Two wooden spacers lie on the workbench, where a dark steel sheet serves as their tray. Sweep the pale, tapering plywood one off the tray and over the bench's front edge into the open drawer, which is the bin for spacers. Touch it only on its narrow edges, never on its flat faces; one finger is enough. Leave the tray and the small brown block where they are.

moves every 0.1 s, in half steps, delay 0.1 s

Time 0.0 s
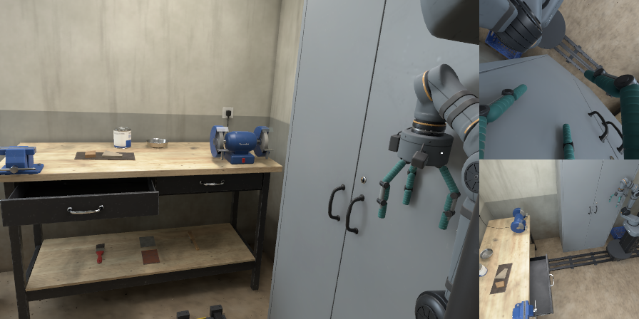C516 R602584434503600505402504482128e606544383

hold
R500496500
R500488500e500488500
R500476500e501474498
R500464500e500462500
R500454500e500458504
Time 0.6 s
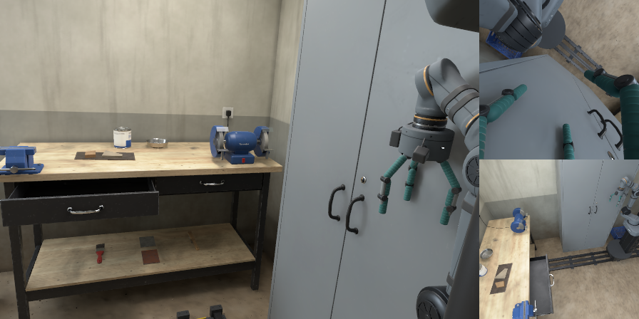C516 R602580434503600505402504482128e606541383

R500446500e499456506
R500448500e500456504
R500456500e499456502
R500460500e500458500
R500458500e500458500
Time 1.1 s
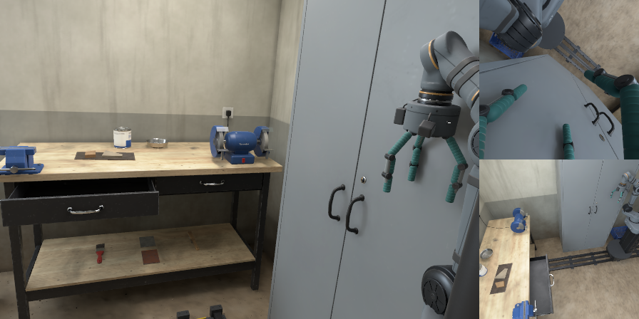C516 R602566434503600505402504482128e606528384

R500456500e500458500
R500458500e500458500
R500458500e500458500
R500460500e500458500
R500458500e500458500
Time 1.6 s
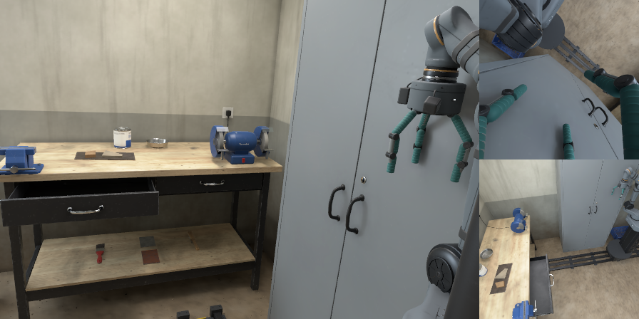C516 R602556434503600505402504482128e606518384

R500458500e500458500
R500458500e500458500
R500460500e500458500
R500462500e499458497
R500470500e500458491
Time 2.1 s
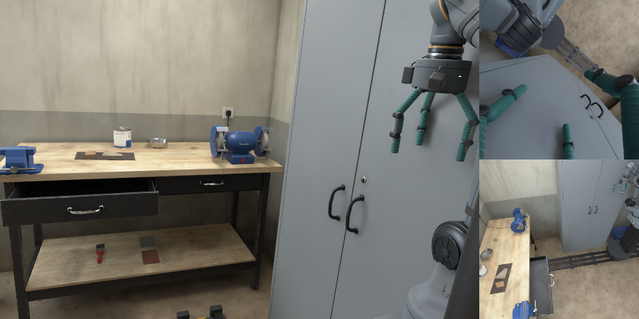C516 R602545434503600505402504482128e606507384

R500482500e502472492
hold
hold
hold
hold
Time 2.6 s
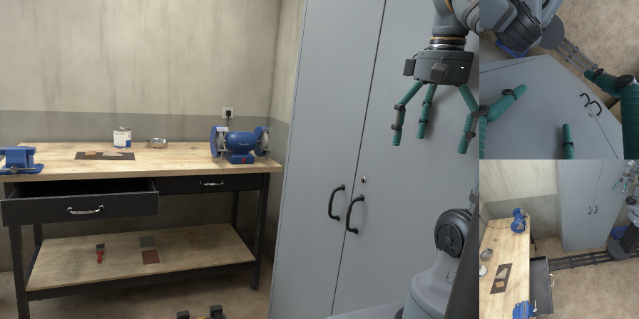C516 R602542434503600505402504482128e606501383

R471502499501506503500
R440508499503512508495
R411512500504516511500
R394514501504516511493e486502497
R386516499504516511500e496500504
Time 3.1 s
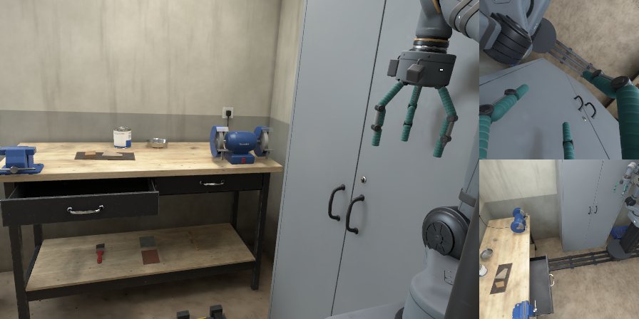C516 R584544434497600507400498492120e603502382

R387516497504518513497e499500511
R387516497504518513500e498500517
R386516499504518513496e496500522
R386518501506518514500e489498526
R388518500506516514496e482498527
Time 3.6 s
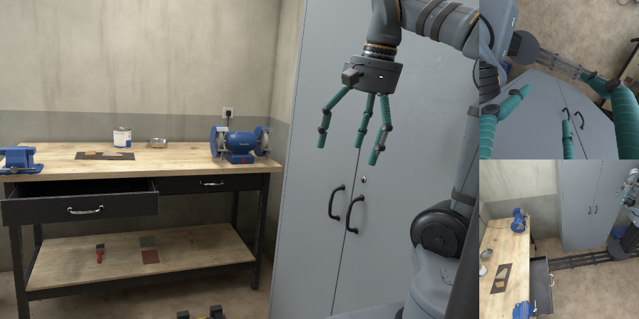C516 R557548434490599511401489507113e601502386

R388520500506516514500e473498527
R386520499505518516497
R386522501505518516500
R386522501504516513496
R387524502504516513500
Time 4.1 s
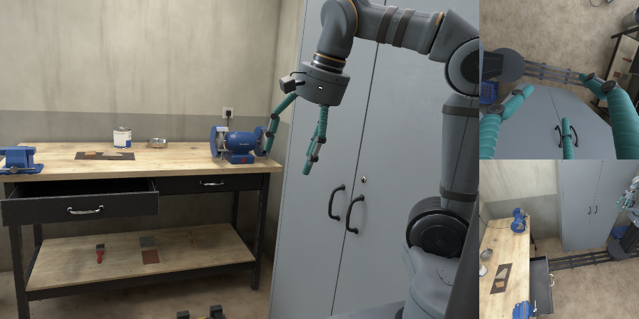C516 R527554434481596518405477522107e592501393

R387524502506516514497
R390524501506518514500
R390526501506518514496
R389528503506516514500
R388530505506516514496
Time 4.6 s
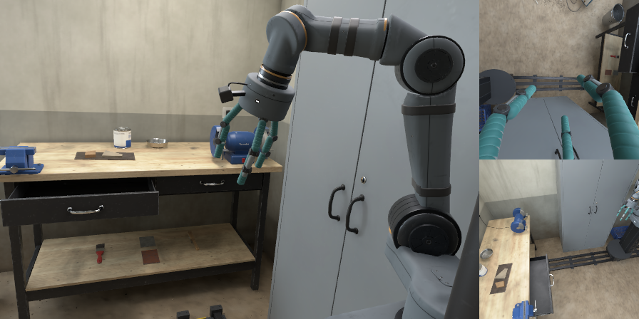C516 R497561433474593526413466536098e574502398

R389530503506518514500
R389532503506518514497
R391536504507516513500
R393538505507516513500
R393540505506516514500
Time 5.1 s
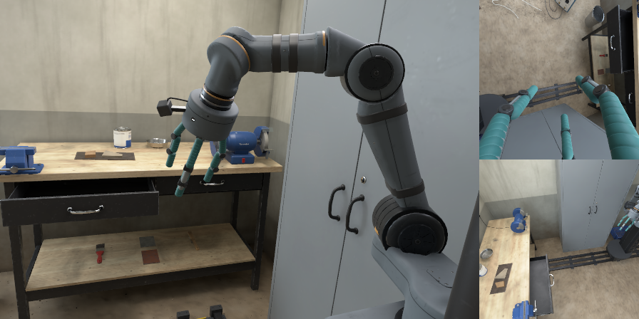C516 R468570433469589534424455548092e551507399

R394542503506518514500
R395546504506518514500e411550494
R397550505506516514497
R402556505506516514500
R406560505507516513500
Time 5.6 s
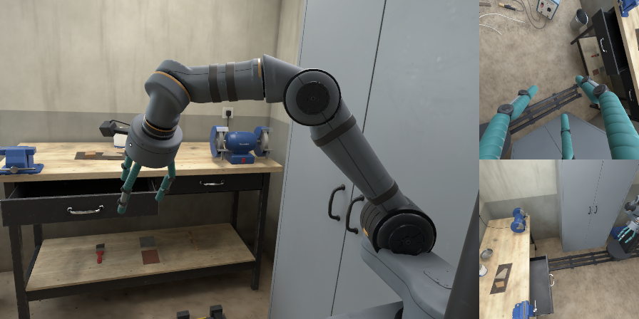C516 R440582433465584542439446557090e527518398

R413562504507518513500
R424562505506516514500
R444554505507514513500
R463540506505512512500
R480520504504508506500
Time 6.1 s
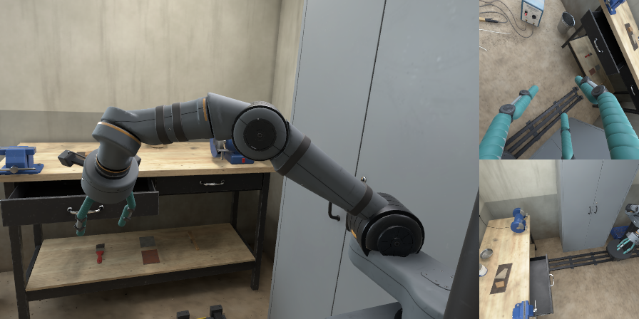C516 R421598433464578551454437563089e507533394

R496508504
hold
hold
hold
hold
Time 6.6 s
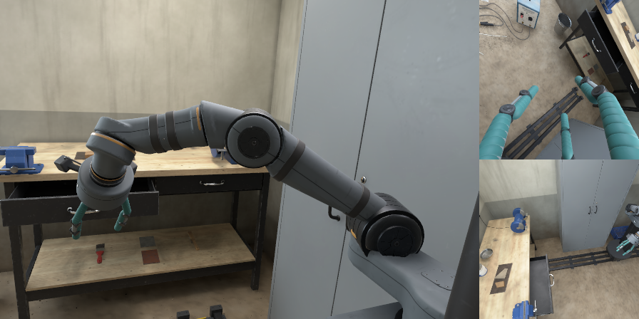C516 R419600434464577553457436563089e504537393

B501500500
B504500500
B508500500
B512500500
B516500500
B521500500
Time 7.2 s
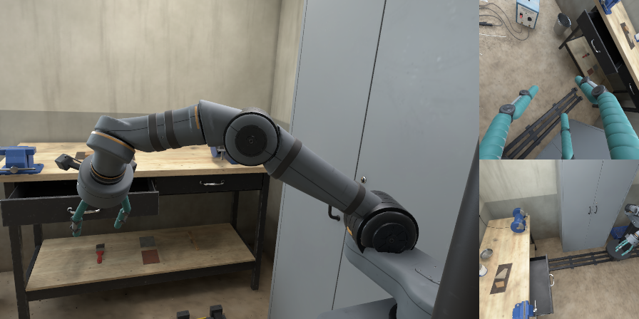C516 R418599437464577553457436563089e503537396

B525500500
R499500502 B529500500
B532500500
B536500500
B540500500
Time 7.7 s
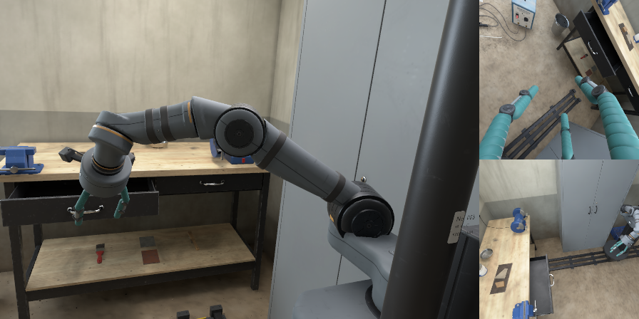C516 R413599451464577553457436563089e499537409

B544500500
B547500500
B550499500
B553499500
B556500500
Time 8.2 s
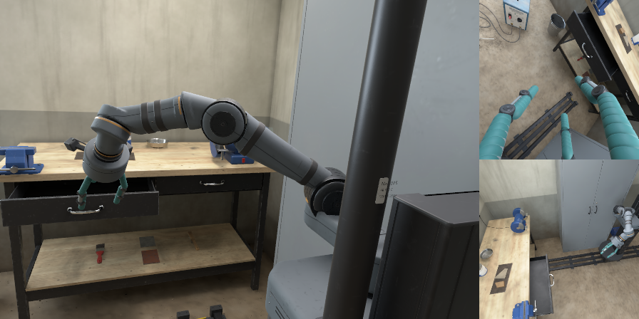C516 R405599475464577553457436563089e491537432

B559500500
B562500500
B565500500
B567500500
B568500500
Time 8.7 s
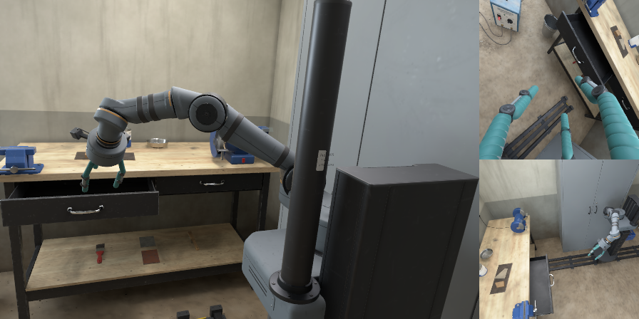C516 R394599506464577553457436563089e480537462

B570500500
B572500500
B574500500
B575500500
B575499500
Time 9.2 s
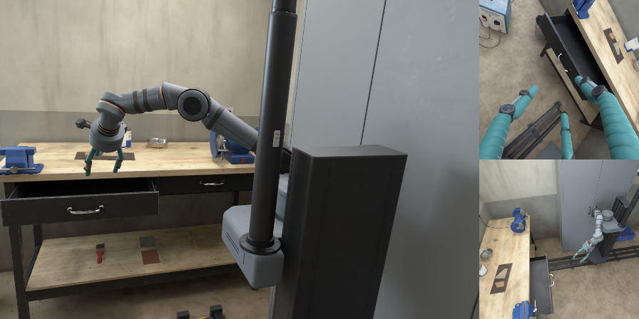C516 R379599546464577553457436563089e464537505

B576499499
B577500499
B577500500
B577500500
B577500500
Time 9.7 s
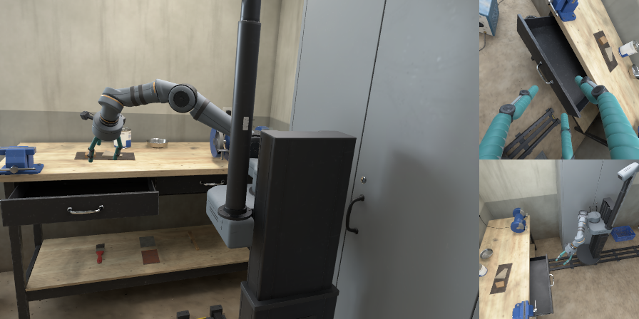C516 R365599585464577553457436563089e450537544

B576500500
B575500500
B575500500
B574500500
B572500500
